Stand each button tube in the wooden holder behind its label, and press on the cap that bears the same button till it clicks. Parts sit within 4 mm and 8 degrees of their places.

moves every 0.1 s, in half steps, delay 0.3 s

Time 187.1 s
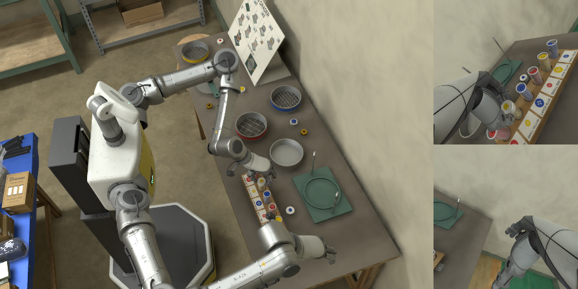C555 R532825369500600500599500510104t509490633i525612635m507613635r489613631e432788324 L501876466500600501401500513030t515473633i526427636m506426636r489453560e473804556

L498472512t499507500i500493500m500493500r500501505
L497462530m500495500r500501506
L496460553r500501506
L495472584r500501505e462474578
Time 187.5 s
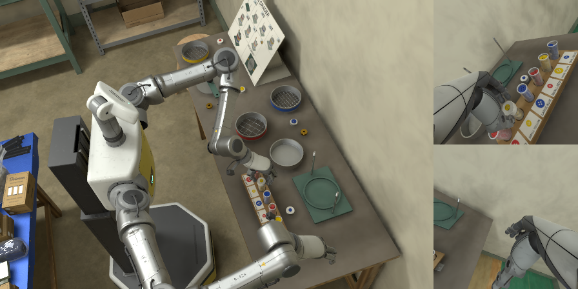C555 R532825369500600500599500510104t509490633i525612635m507613635r489613631e432788324 L501873467500600501401500513041t514478634i525421636m506420636r489455563e473801558

L497488608m501500500r500502504e448484597
L497500620500498500500e437496604
L495506626e427500603
L495506626500496500500e418496598
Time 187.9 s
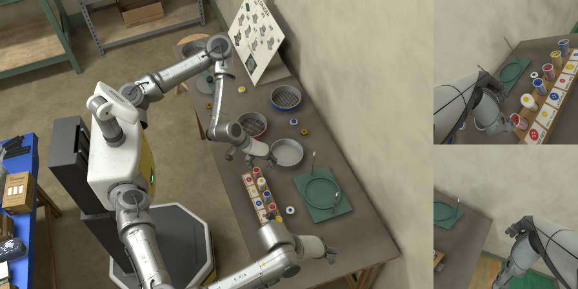C555 R532825369500600500599500510104t509490633i525612635m507613635r489613631e432789324 L501868484500600500401500513047t513482634i525418636m506418636r489456570e464796574

L495506626
L496508624499496502500
L495508626
L495508628500496500500e401488564
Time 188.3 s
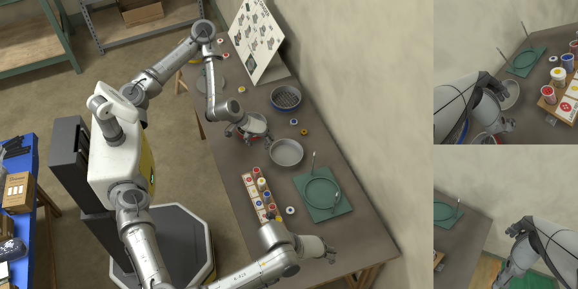C555 R532825369500600500599500510104t509490633i525612635m507613635r489613631e432789324 L500869511501600500401501511047t513482634i525418636m507418636r489457571e446796596

L493506627500494500500e405484551
L489506624e406484542
L486508623502496501500
L485506625500494500500
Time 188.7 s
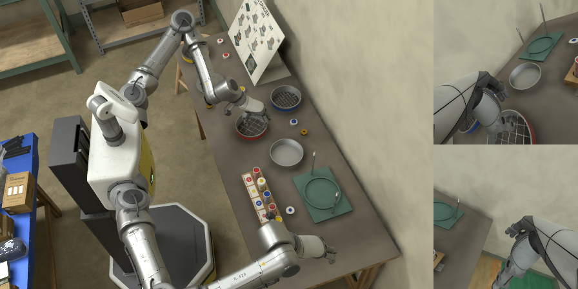C555 R532824369500600500599500510104t509490633i525612635m507613635r489613631e432788324 L499871539500600500400500508047t513482634i525418636m507418636r489457571e423794611

L481506624
L477508625500496500500
L475508624502494501500
L474506622
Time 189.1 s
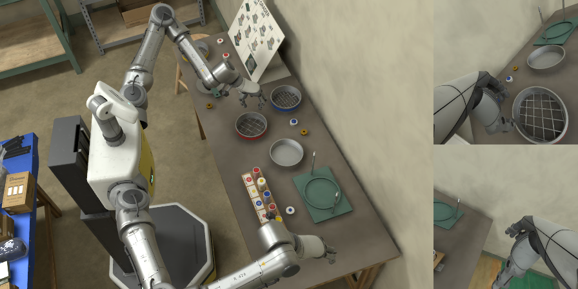C555 R532825369500600500599500510104t509490633i525612635m507613635r489613631e432789324 L496873566500600499400500505047t513482634i525418636m507418636r489457571e403791617

L472506621500496500500
L468506620501494498500
L465506621501494498500
L461508620500496500500
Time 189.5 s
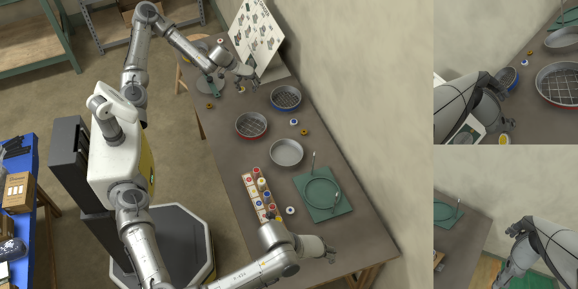C555 R532825369500600500599500510104t509490633i525612635m507613635r489613631e432789324 L490875594500600500400500502047t513482634i525418636m507418636r489457571e387789619

L460506617502496501500
L460506619502496501500
L460506619502496501500
L460506617502496501500
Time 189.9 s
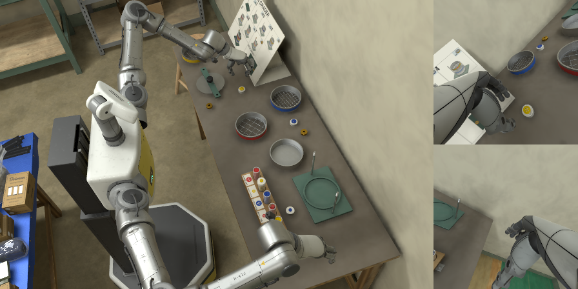C555 R532824369500600500599500510104t509490633i525612635m507613635r489613631e432789324 L482877620500600499400500498047t513482634i525418636m507418636r489457571e378787618

L460506617501496502500
L463508614501496502500
L466512605
L471522583500498500500e541512504
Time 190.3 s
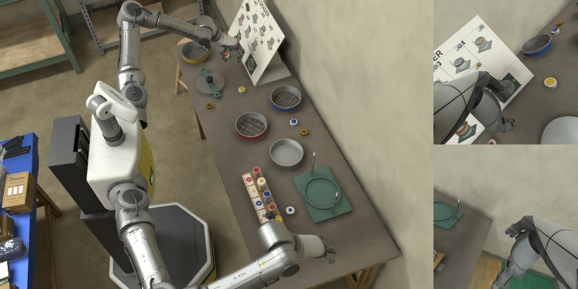C555 R532824369500600500599500510104t509490633i525612635m507613635r489613631e432789324 L474879647500600499400500495047t513482634i525418636m507418636r489457571e377787618

L479528561e543514503
L489528536
L491528516
L494514505502500501500
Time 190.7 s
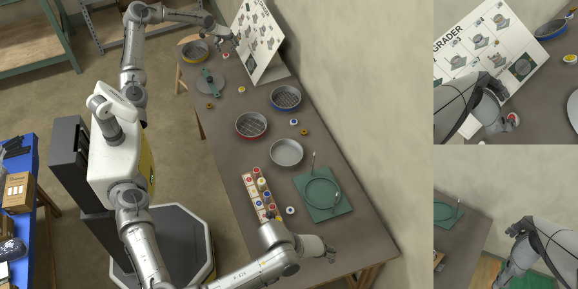C555 R532824370500600500599500510104t509490633i525612635m507613635r489613631e432789324 L468883666501600499400501494047t513482634i525418636m507418636r489457571e384789619

hold
L499498498
hold
hold
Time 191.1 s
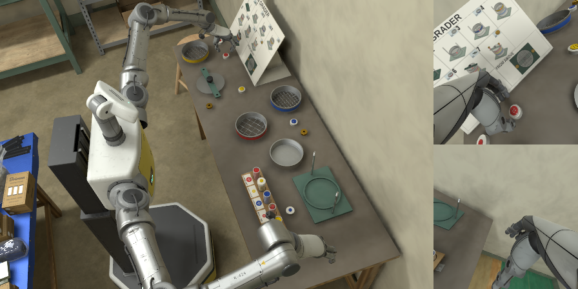C555 R532824369500600500599500510104t509490633i525612635m507613635r489613631e432789324 L467887668500600499400500494047t513482634i525418636m507418636r489457571e387791620

hold
hold
L499496496
hold
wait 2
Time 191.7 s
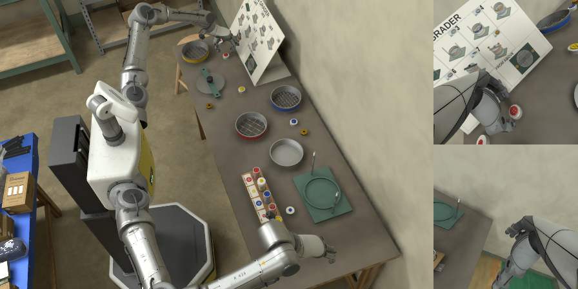C555 R532824369500600500599500510104t509490633i525612635m507613635r489613631e432789324 L467888668500600500400500494047t513482634i525418636m507418636r489457571e387791620

L496512501
L496526501t500499501i500503500m500502500
L496532499t501495501i500506500m500506500
L498528499t501492501i500509500m500509500
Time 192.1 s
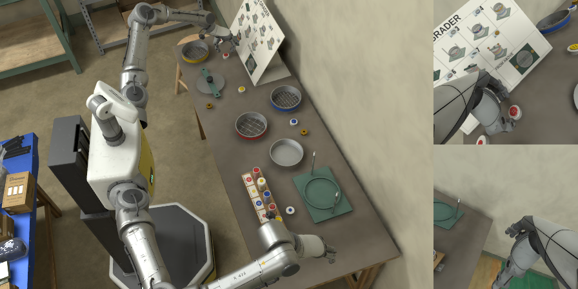C555 R532824369500600500599500510104t509490633i525612635m507613635r489613631e432789324 L467888668500600500400500494047t513482634i525418636m507418636r489457571e387792620

L498522499t502490500i500510500m500511500
L499516498t502489500i500506500m500506500
L499506498t501495500i500506500m500506500
Lt500493498i500505498m499503498
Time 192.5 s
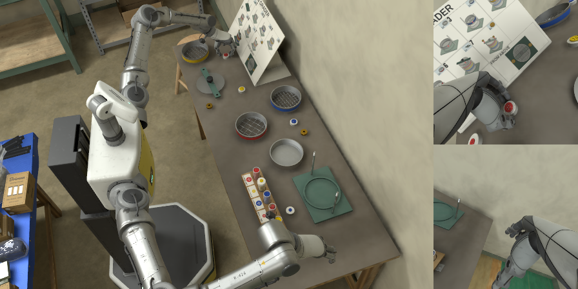C555 R532824369500600500599500510104t509490633i525612635m507613635r489613631e432789324 L467895668500600500400500494031t514474635i525426636m507427636r489457571e390795620

Lt502478493i498513496m499511495r500499498
L498500499t504464485i497518493m499516492r500500497
Lt504462484i497519493m499516493r500500497
Lt504465487r500500497
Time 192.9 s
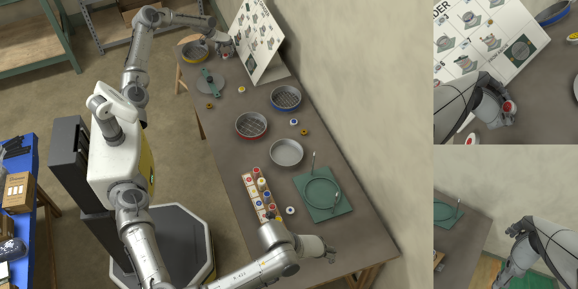C555 R532824369500600500599500510104t509490633i525612635m507613635r489613631e432789324 L467896668500600500400500494026t515472634i526429635m506430635r489457571e390795620

Lt502474491i498516495m500513495r500500497
Lt502474491r500500497
Lt502473491r500499497
Lt502473490r500499497
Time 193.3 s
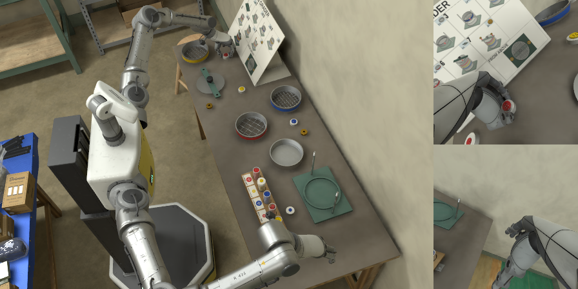C555 R532824369500600500599500510104t509490633i525612635m507613635r489613631e432789324 L467896668500600500400500494024t515470634i526429635m506431634r489456566e390795620

L498496499t502473491r500499497
L499482498t502473491r500499497
L499462496t502473491
L501440490t502473491r500499499
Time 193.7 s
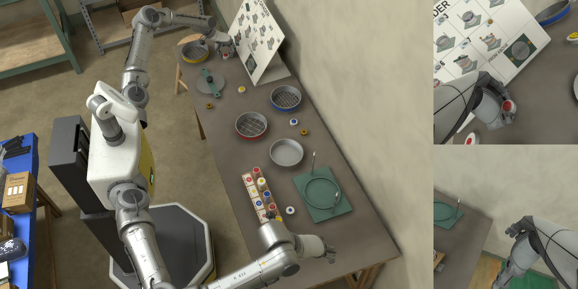C555 R532824369500600500599500510104t509490633i525612635m507613635r489613631e432789324 L467896668500600500400500494024t515470634i527429635m507430635r489455563e390795620

L504426478t502473491r500499499
L509424449t502473491
L519432418500498500500t502473491m500512496
L526454395500496500500t502471490i497517495m500513495
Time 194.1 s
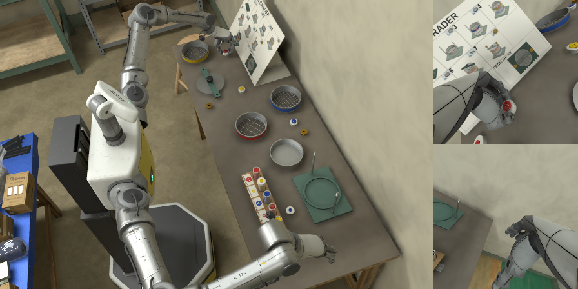C555 R532824369500600500599500510104t509490633i525612635m507613635r489613631e432789324 L468885666500600500400500494024t515470634i527429635m507430635r489454560e384790619

L532478380500496500500t502468488i496519494m499515494
L534488374t503464486i496521493m499517493
L532490374499496498500t503463484i496522492m499518492
L532492374499494498500t503463484
